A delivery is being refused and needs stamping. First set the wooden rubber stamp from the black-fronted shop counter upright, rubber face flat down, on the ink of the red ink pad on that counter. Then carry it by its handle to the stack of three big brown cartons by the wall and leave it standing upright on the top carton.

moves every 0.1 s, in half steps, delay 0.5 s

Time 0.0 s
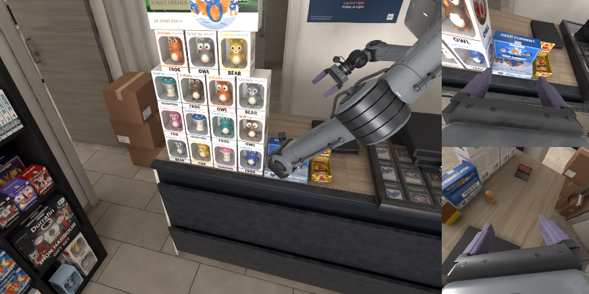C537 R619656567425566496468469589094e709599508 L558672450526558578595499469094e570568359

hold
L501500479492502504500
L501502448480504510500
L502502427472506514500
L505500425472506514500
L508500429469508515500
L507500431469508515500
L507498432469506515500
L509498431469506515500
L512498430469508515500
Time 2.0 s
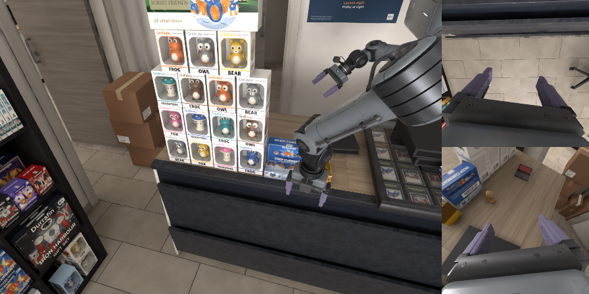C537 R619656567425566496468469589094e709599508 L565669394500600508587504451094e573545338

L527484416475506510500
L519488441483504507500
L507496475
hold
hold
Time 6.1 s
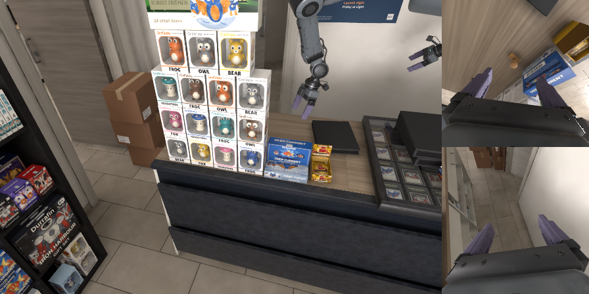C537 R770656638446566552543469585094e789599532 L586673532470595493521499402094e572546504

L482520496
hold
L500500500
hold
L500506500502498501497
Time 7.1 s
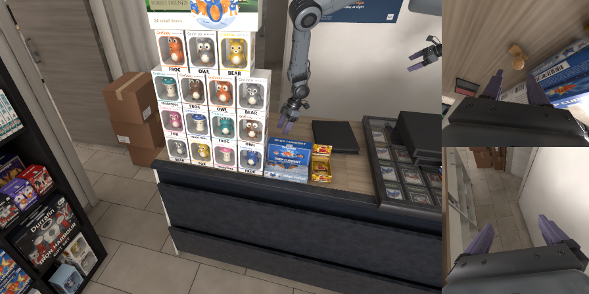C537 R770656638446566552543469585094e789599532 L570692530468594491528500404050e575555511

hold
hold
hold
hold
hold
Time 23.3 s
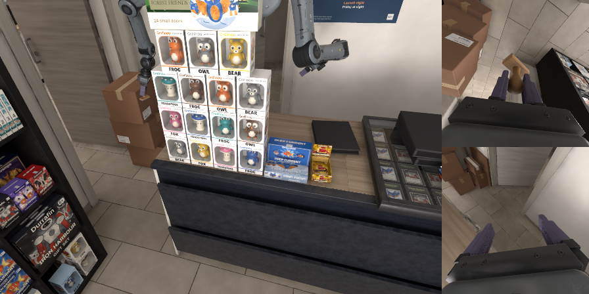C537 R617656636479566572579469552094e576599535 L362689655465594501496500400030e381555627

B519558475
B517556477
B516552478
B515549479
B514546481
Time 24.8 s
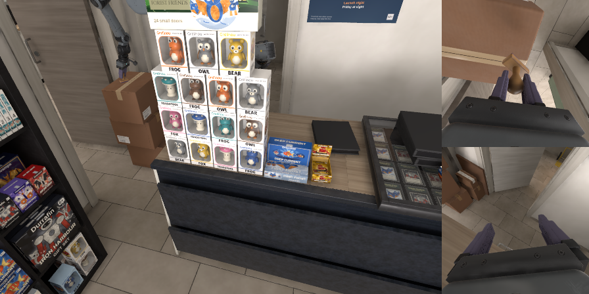C537 R549656649497566575590469531094e489599560 L308689731466594510471500404030e322555695

hold
hold
hold
L515512524500502500500
L528524546499506497500
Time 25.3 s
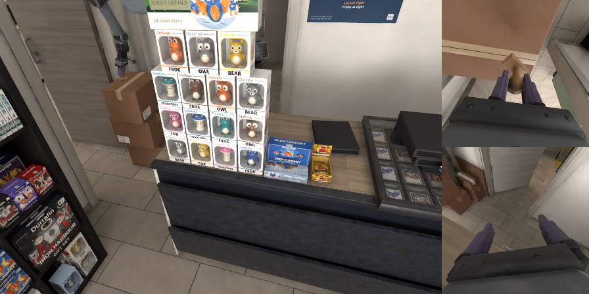C537 R546656650499566575590469529094e484599562 L305689736467594511470500405030e319555700

L534536548499506496500
L524544536499506497500
L515546518
L508540507
L499530502
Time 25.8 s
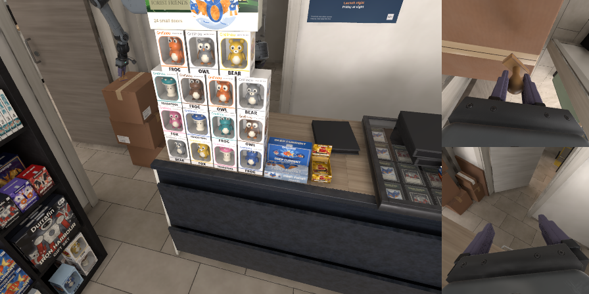C537 R546656650499566575590469529094e484599562 L309692741468594511467500405030e324558702

L497522501
L500514500
L500508500
hold
hold
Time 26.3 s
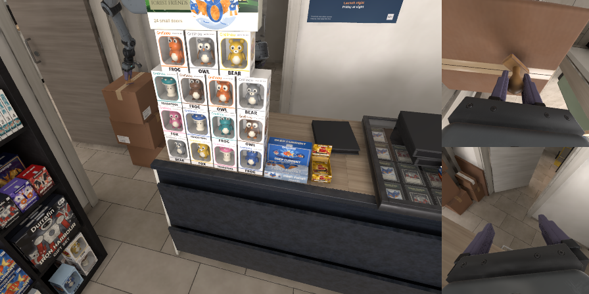C537 R546656650499566575590469530094e484599562 L312702746469594511465499406030e336571702

hold
L500502500500500500529
hold
hold
hold
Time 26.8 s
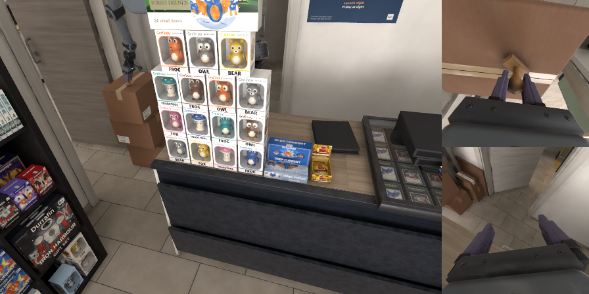C537 R546656650499566575590469530094e484599562 L312705746469594511465500406030e338573702

hold
hold
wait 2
L505482498
L515452495
L524426491
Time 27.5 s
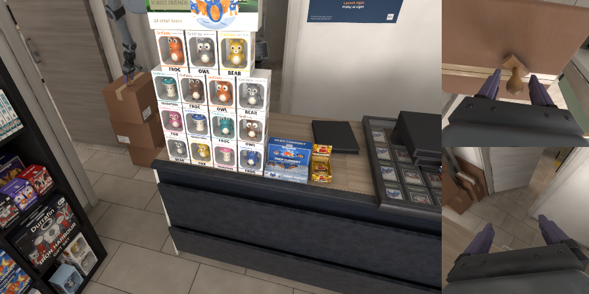C537 R546656650499566575590469530094e484599562 L312705746469594511465500406059e339574702

L536416487
L548414483
L555414481
L556420479
L554428479
L541448485
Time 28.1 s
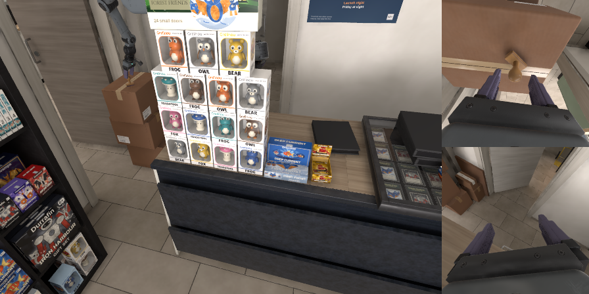C537 R546656650498566575590469530094e484599562 L319688744469594512465500406059e327558704

L519476494
hold
hold
hold
hold
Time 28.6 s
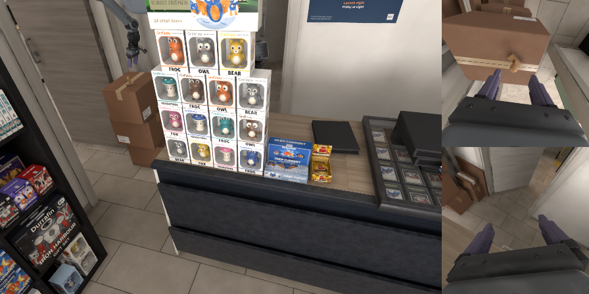C537 R546656650498566575590469530094e484599562 L332670739469594512465500406059e318544703

hold
hold
hold
hold
hold
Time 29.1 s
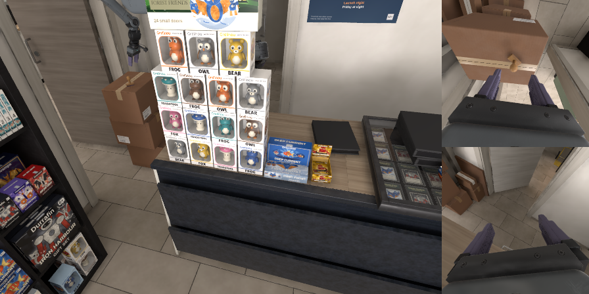C537 R546656650499566575590469530094e484599562 L332670739469594511465500406059e318544703

hold
hold
hold
hold
hold
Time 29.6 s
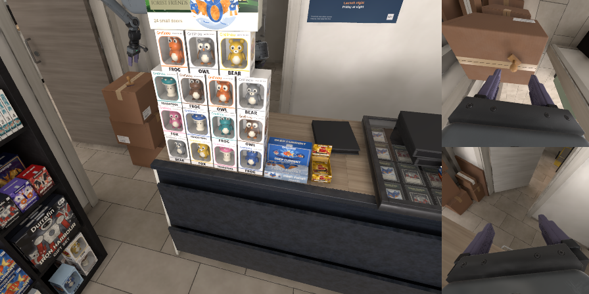C537 R546656650499566575590469530094e484599562 L332670739469594511465500406059e318544703

done
